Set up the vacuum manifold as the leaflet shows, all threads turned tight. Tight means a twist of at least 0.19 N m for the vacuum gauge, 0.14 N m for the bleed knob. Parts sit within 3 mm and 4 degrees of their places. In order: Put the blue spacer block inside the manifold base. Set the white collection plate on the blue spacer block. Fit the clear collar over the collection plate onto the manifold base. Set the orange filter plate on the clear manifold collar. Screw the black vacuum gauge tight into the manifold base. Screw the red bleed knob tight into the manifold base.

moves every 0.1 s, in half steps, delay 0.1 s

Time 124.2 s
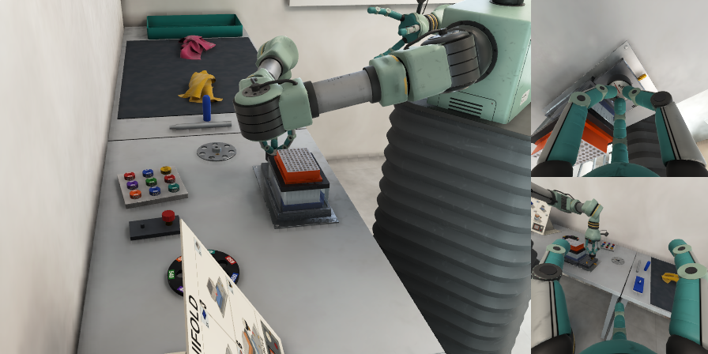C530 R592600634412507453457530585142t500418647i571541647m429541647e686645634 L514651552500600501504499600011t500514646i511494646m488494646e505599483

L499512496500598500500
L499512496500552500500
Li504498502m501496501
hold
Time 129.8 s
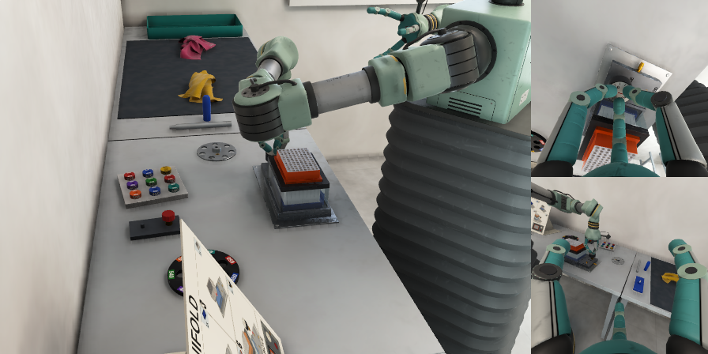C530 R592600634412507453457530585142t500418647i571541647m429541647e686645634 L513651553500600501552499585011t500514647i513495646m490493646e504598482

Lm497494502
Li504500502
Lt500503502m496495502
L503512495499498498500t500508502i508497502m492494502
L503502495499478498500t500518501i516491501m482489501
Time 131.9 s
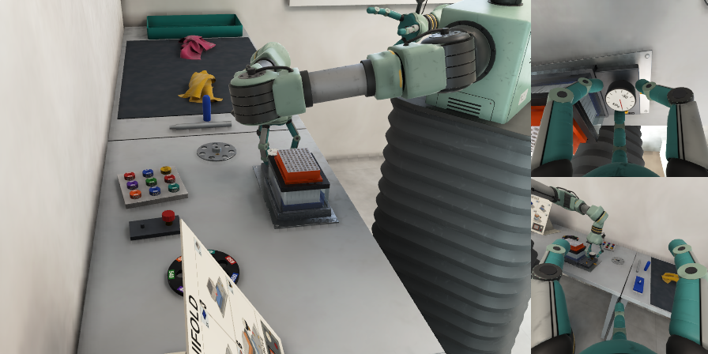C530 R592600634412507453457530585142t500418647i571541647m429541647e686645634 L514656552507599490447512584054t500535647i531482647m470483646e503593488

hold
Lt500492500i493504500m507504500
Lt500488500i489506500m510506500
Lt500489500i490506500m510506500
Lt500497498i498501498m502501498
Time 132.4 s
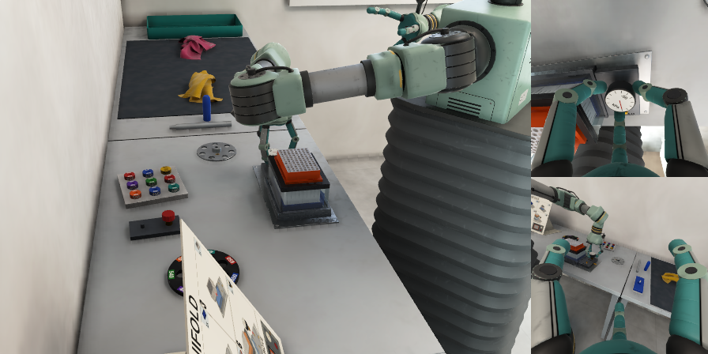C530 R592600634412507453457530585142t500418647i571541647m429541647e686645634 L513657552506599490447512584041t500529648i524486647m476486647e503593488

Lt500488493i487508492m514508492
Lt500477488i475515484m525515484
Lt500476488i474515484m526516484
Lt500474487i472516482m529517482
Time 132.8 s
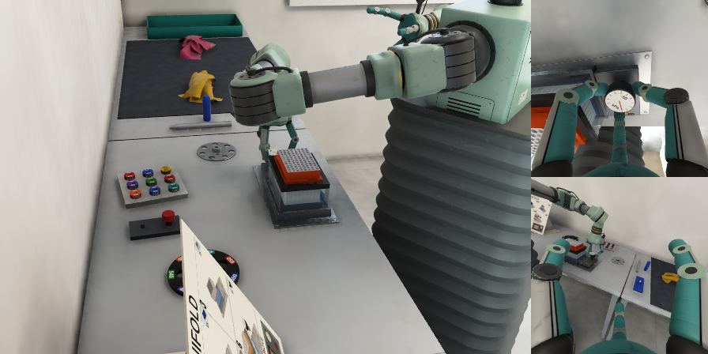C530 R592600634412507453457530585142t500418647i571541647m429541647e686645634 L513657552506599490447512584037t500528646i522487645m477487645e503593488

hold
hold
Li473517483
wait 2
L501494496498516500500e501508504
L503494497498530500500
L502496499500542500500
L502496499500546500500
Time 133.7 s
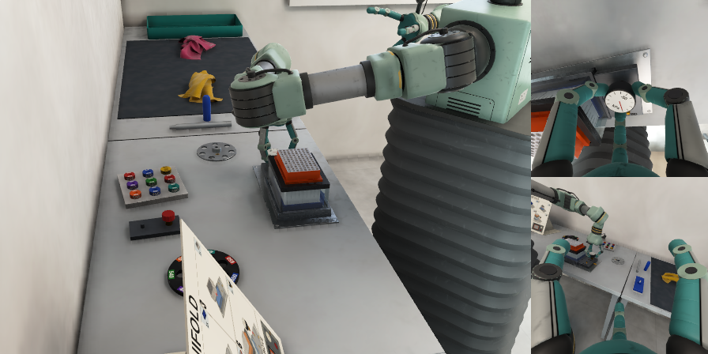C530 R592600634412507453457530585142t500418647i571541647m429541647e686645634 L513657552505599489456512589037t500528645i521486645m477488645e503594488

L502494499500546500500
L504494499500542500500i475519483
L504494499500532500500
L504494499500522500500
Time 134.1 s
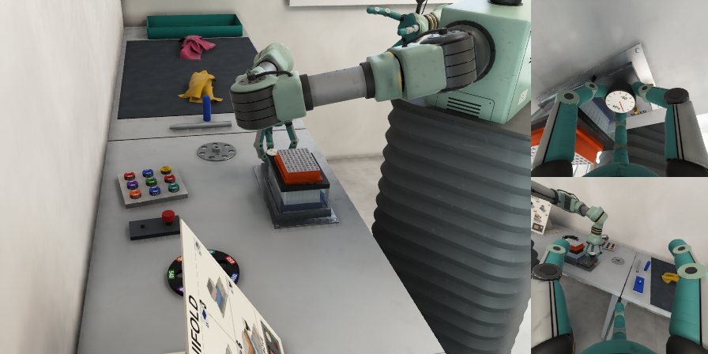C530 R592600634412507453457530585142t500418647i571541647m429541647e686645634 L513657552502599488480512597037t500528645i520486645m476489645e503595489

L505494497500516500500t500474488i477520483m531513482
L505494497500514500500
L505494497500514500500
L502496499500500500500i477521483
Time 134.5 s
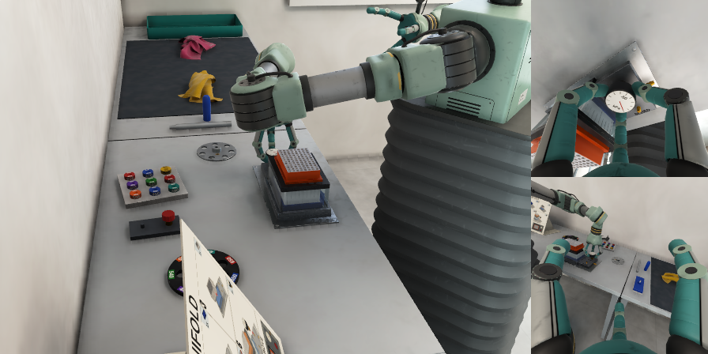C530 R592600634412507453457530585142t500418647i571541647m429541647e686645634 L513657552501599489489512599037t500528645i520486645m476489645e503596489

hold
hold
hold
hold
L502496499500494500500t500478490i479518486m527512485
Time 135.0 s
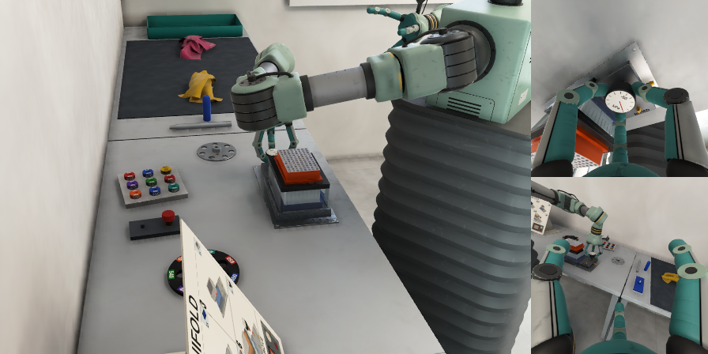C530 R592600634412507453457530585142t500418647i571541647m429541647e686645634 L513657552501599489487511599037t500528645i521486645m476488645e503596489

L502496499500486500500t500490497i491508496m512505496
Lt500501500i500500501m499500500
L500496498500492500500t500502500i501499500m498500500
L500496498500486500500t500503500i501498500m497500500
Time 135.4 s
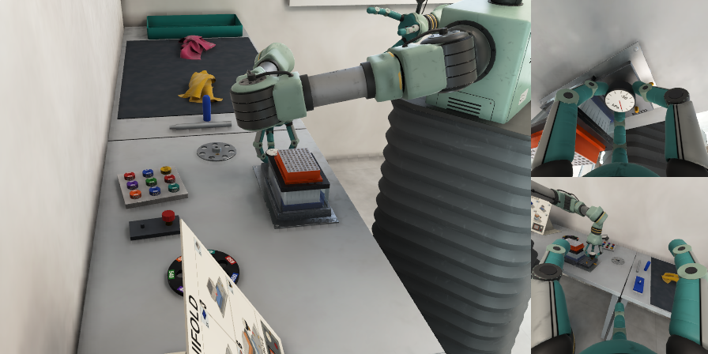C530 R592600634412507453457530585142t500418647i571541647m429541647e686645634 L513657552502599489481511598041t500530646i523486646m476487645e503596489

L500496498500472500500i501498499m497499500
L502494499498460500500t500502500
L502494499498454500500t500501500i503498500m498499500
L502492500498458500500t500501500i505498501m498498501
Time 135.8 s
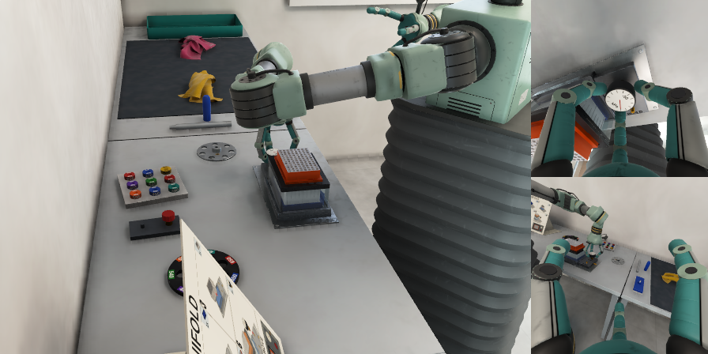C530 R592600634412507453457530585142t500418647i571541647m429541647e686645634 L513656552504599489464512593046t500533646i524484645m473486646e503595489

L500494500500466500500m498498501
L500496498500480500500t500501501i503499501m498498501
hold
L502496499i502500500m499499500
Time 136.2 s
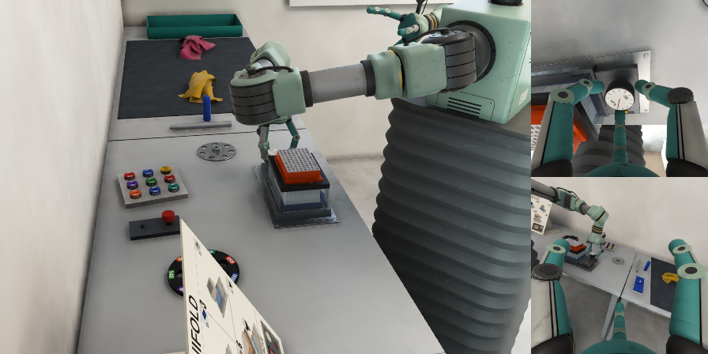C530 R592600634412507453457530585142t500418647i571541647m429541647e686645634 L513656552507599489447513584051t500534647i529483646m470484646e503593489

Li501500500
Lm500499500
Lt500495500i497502500m504501500
L500498498t500488500i490506500m510505500
Lm510506500
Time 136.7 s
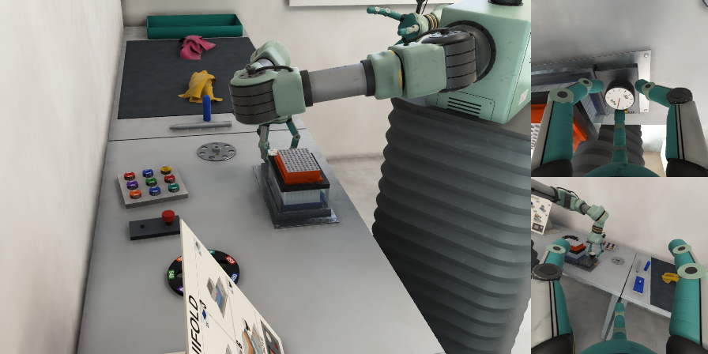C530 R592600634412507453457530585142t500418647i571541647m429541647e686645634 L514656552507599489447513584051t500533647i529483646m471483647e503593489

Lt500498499i500501500m501500500
Lt500489494i489507494m511507494
Lt500479489i477514486m523514486
Lt500472486i469518480m530518480
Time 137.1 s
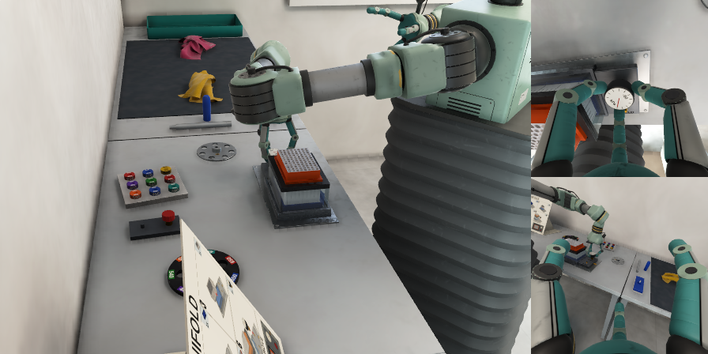C530 R592600634412507453457530585142t500418647i571541647m429541647e686645634 L513656553507599489447513584040t500528647i524486646m476486646e503593489

hold
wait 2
L503496497500514500500
L503496497500530500500
L502496499500542500500
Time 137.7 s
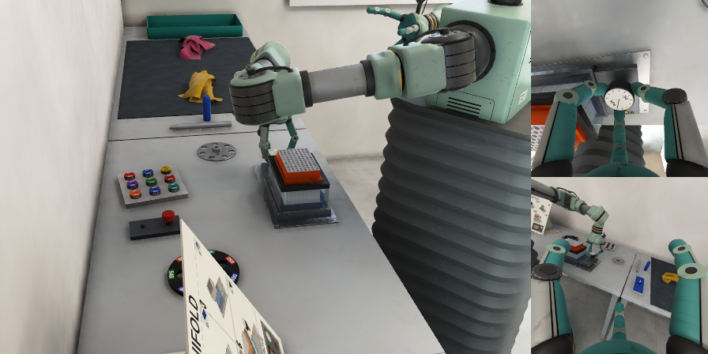C530 R592600634412507453457530585142t500418647i571541647m429541647e686645634 L513656553506599490449512585037t500527646i522486645m477487645e503593489

L502496499500546500500i473520482m531515482
L504496499500546500500i476522482m533513481
L502496499500500500500m535511481
Li479524483m536508481
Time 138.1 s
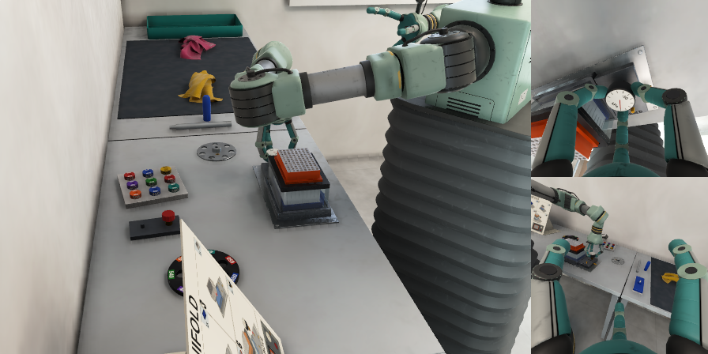C530 R592600634412507453457530585142t500418647i571541647m429541647e686645634 L513656552503599489471512595037t500527646i518483645m473492645e503594489

hold
Li477524482m535509481
hold
Lt500475488i476522483m533511482
L500498498500496502500t500487495i488511493m517506493
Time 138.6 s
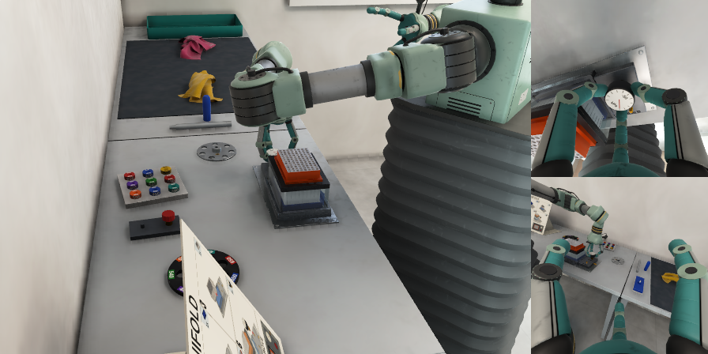C530 R592600634412507453457530585142t500418647i571541647m429541647e686645634 L513656552504599489464512593037t500527646i521485645m475490645e503594489

L500498498500484502500t500501500i500500501m500500501
L500498498500480502500t500502500i501499500m499499500
Lt500503500i502499500m498499500
L500482498500502500500t500503500i502498500m497499500
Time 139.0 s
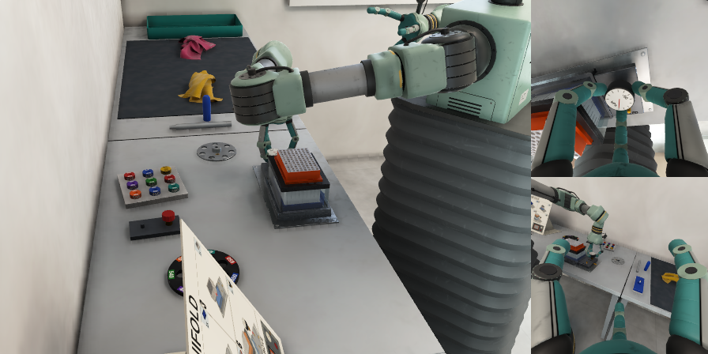C530 R592600634412507453457530585142t500418647i571541647m429541647e686645634 L513656552504599489456512589042t500529646i523484646m473488646e503593489

L500456498500518498500t500504500i505498500m497497500
L487432484505514505500i505499500m497496500
L469424461511496513500t500502500m499496500
L443440432518472525500t500501500i503501500
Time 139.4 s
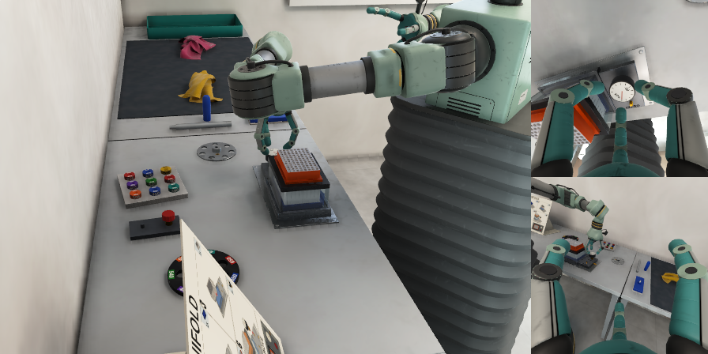C530 R592600634412507453457530585142t500418647i571541647m429541647e686645634 L512648551502600490462510592051t500533646i527482646m470485646e502590488

L425468413523458531500i502500501
L415494402525452533500i501500501m500499501
L409506401525450533500t500501500
L409506403521450530500
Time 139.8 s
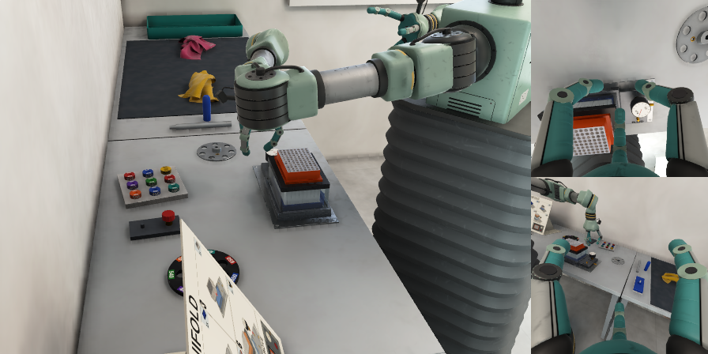C530 R592600634412507453457530585142t500418647i571541647m429541647e686645634 L498643537485599503440489579053t500534646i530482647m470483647e505586468

L409506403518450525500
L410504405517450521500
L408504405516450518500
L410504405515450514500
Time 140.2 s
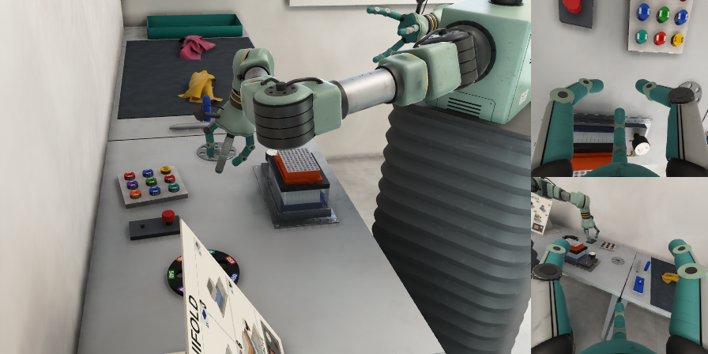C530 R592600634412507453457530585142t500418647i571541647m429541647e686645634 L481645520468595507422470555054t500535646i530482647m470483647e514585449

L408504405512450511500
L412504408513452507500
L415504413511454505500
L428502424509460504500
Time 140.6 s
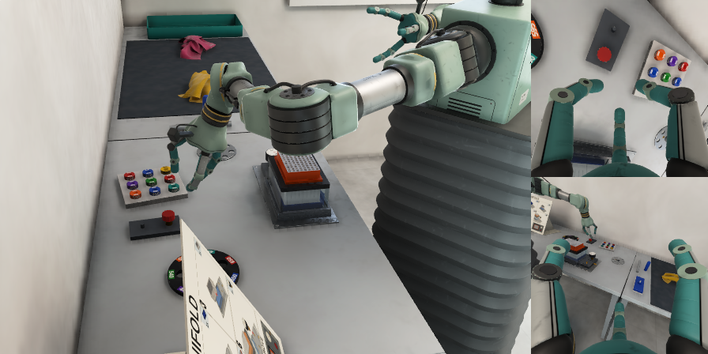C530 R592600634412507453457530585142t500418647i571541647m429541647e686645634 L464646503461592503411462526053t500535646i530482647m470483647e520583440

L447502441505468503500
L468500463503480503500
hold
L497496495
